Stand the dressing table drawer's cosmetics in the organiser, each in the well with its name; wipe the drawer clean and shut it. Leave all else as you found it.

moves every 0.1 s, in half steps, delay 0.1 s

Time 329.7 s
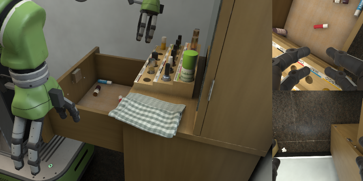C534 R455586333500600500530500595126t519426646i518574647m482574646r482426647e398542382 L506577451480591464495536593024t519520646i518480646m482480646r482520647e446537488

L452558469504562474500
L456556472504562474500
L459554475507562475500
L463554476507562477500
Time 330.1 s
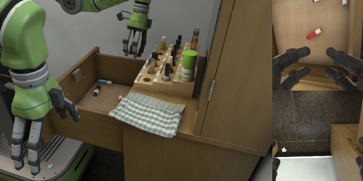C534 R455586333500600500530500595126t519426646i518574647m482574646r482426647e398542382 L497590445484596476543529586024t519520646i518480646m482480646r482520647e437549484

L467554475508564479500
L469558476510564480500
L471564475510564480500
L471576474511564482500
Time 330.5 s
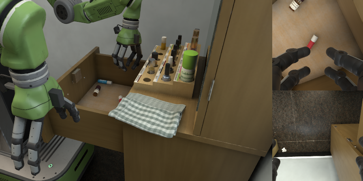C534 R455586333500600500530500595126t519426646i518574647m482574646r482426647e398542382 L490602440491599489580514559024t519520646i518480646m482480646r482520647e431558482

L473584473512562484500
L479588473511550488500
L486586475508536491500
L492568482505520494500
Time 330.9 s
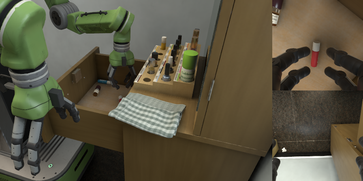C534 R455586333500600500530500595126t519426646i518574647m482574646r482426647e398542382 L486620434498600500597502523024t519520646i518480646m482480646r482520647e426563481

L494546489501508496500
L498522494
hold
hold
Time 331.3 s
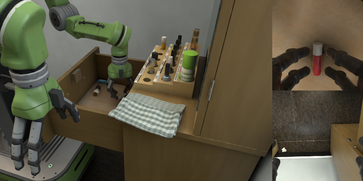C534 R455586333500600500530500595126t519426646i518574647m482574646r482426647e398542382 L485628432500600502599500517024t519520646i518480646m482480646r482520647e425565480

hold
L499508503
L499518503
L499524503500502500500
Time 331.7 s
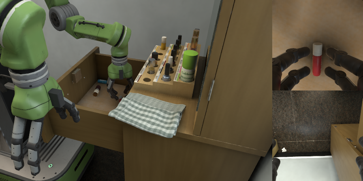C534 R455586333500600500530500595126t519426646i518574647m482574646r482426647e398542382 L485629432500600501598500517024t519520646i518480646m482480646r482520647e425565480

L499524503
L497524503
L499520503
hold
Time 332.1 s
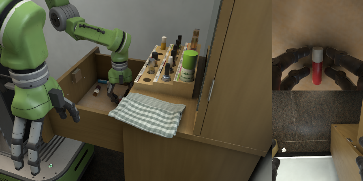C534 R455586333500600500530500595126t519426646i518574647m482574646r482426647e398542382 L485635432500600501599500516024t519520646i518480646m482480646r482520647e425565480

L498502501
hold
Lr500501500
Lt500498500i500502500m500502500r500498500
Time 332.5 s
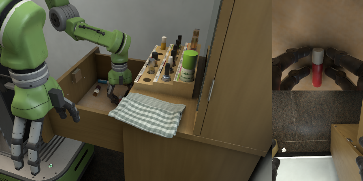C534 R455586333500600500530500595126t519426646i518574647m482574646r482426647e398542382 L485635432500600501599500516024t519520646i518480646m482480646r482520646e425565480

Lt500496500i500504500m500504500r500496500
Li500504500
Lt500496500i500504500m500504500r500496500
Lt500496500i500504500m500504500r500496500
Lt500499500i500505500r500496500
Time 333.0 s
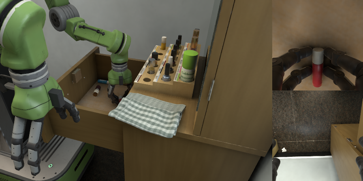C534 R455586333500600500530500595126t519426646i518574647m482574646r482426647e398542382 L485635432500600501599500516016t519516646i518484647m482484646r482517646e425565480

Li500502500m500501500r500499500
Lt500495498i500508497m500507497r500493497
Lt500490496i500513494m500513494r500487494
Lt500488495i500516492m500516493r500484493
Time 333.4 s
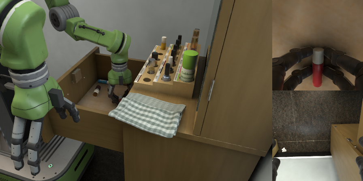C534 R455586333500600500530500595126t519426646i518574647m482574646r482426647e398542382 L485635432500600501599500516014t519516646i518486647m482485646r482516646e425565480

L501500502i500515493m500515494
Li500515494
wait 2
L501476502498498501500
L503450501496494499500
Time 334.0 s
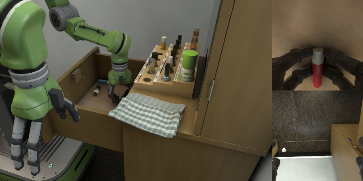C534 R455586333500600500530500595126t519426646i518574647m482574646r482426647e398542382 L485635432500600501599500516013t519515646i518486646m482486646r482515646e425565480

L506420500490478495500
L506404500483460493500
L508400498477446493500
L505408496473440494500
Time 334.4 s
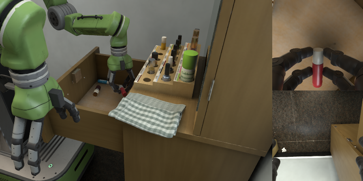C534 R455586333500600500530500595126t519426646i518574647m482574646r482426647e398542382 L486618432505600492593498536013t519515646i518486646m482486646r482515646e423565482

L505416494472440496500
L505422494470440499500
L505428494469440501500
L504432492467440502500
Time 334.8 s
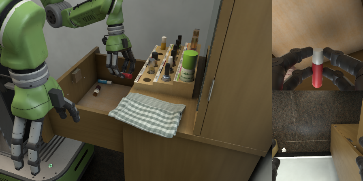C534 R455586333500600500530500595126t519426646i518574647m482574646r482426647e398542382 L488601430514596476570507571013t519515646i518486646m482486646r482515646e419564486

L503434491466440504500
L505436490464442507500
L505438490463444510500
L507438487461446510500
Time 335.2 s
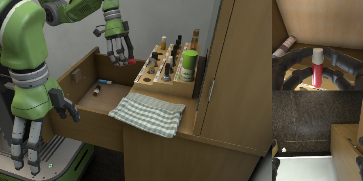C534 R455586333500600500530500595126t519426646i518574647m482574646r482426647e398542382 L489588427524589461534529589013t519515646i518486646m482486646r482515646e415563489

L510438484460446513500
L512442484459448515500
L514446485459448515500e495502504
L518448484459450515500e495504504
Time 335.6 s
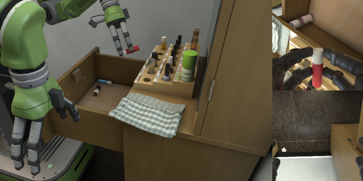C534 R455586333500600500530500595126t519426646i518574647m482574646r482426647e398542382 L492575424534579449495556583013t519515646i518486646m482486646r482515646e413562491

L522452485457452516500e496502501
L527456487455452518500e497500503
L531462490454454519500e497502503
L535466491452456519500e495502504
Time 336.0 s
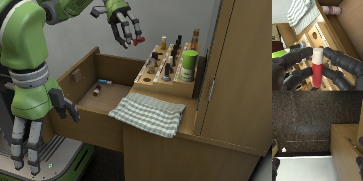C534 R455586333500600500530500595126t519426646i518574647m482574646r482426647e398543382 L497565420544567440462575555013t519515646i518486646m482486646r482515646e412562491

L538472494450458520500e495504504
Re500498500 L541476498448460521500e497506503
L542478501446464521500
L543480503446466521500
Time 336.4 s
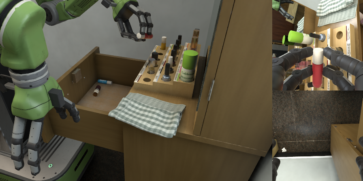C534 R455586333500600500530500595126t519426646i518574647m482574646r482426647e398542382 L506559418554551433440579511013t519515646i518486646m482486646r482515646e412563492

L544486505446468523500
L546488506445472524500
L545492511440474523500
L542500514440478523500
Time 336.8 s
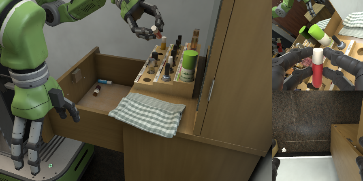C534 R455586333500600500530500595126t519426646i518574647m482574646r482426647e398542382 L516556419562534429429563468013t519515646i518486646m482486646r482515646e412564492

L537508518440482523500
L532516521438484524500
L520536531439488526500
L508554539443492524500
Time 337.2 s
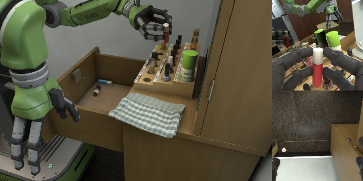C534 R455586333500600500530500595126t519426646i518574647m482574646r482426647e398542382 L524558423567513427426528438013t519515646i518486646m482486646r482515646e411565493

L491566545455496518500
L474570544470498512500
L470556532485498505500
L476538518
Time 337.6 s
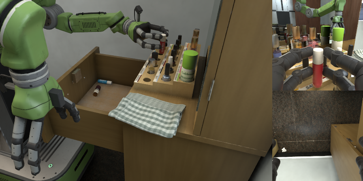C534 R455586333500600500530500595126t519426646i518574647m482574646r482426647e398542382 L522571431568501426426500432013t519515646i518486646m482486646r482515646e405568495

L486518509
hold
hold
hold
hold
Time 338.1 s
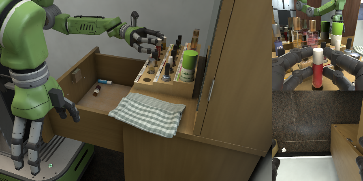C534 R455586333500600500530500595126t519426646i518574647m482574646r482426647e398542382 L519575433568500427427500432013t519515646i518486646m482486646r482515646e402568495

hold
L500504500
L499508498
L499510498
L498510501
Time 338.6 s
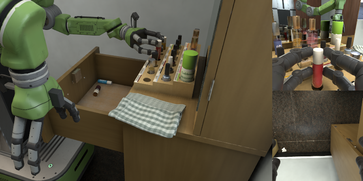C534 R455586333500600500530500595126t519426646i518574647m482574646r482426647e398542382 L520576432568500427427500432013t519515646i518486646m482486646r482515646e402569495

L499510503
L499512503
L498512501
L498512501
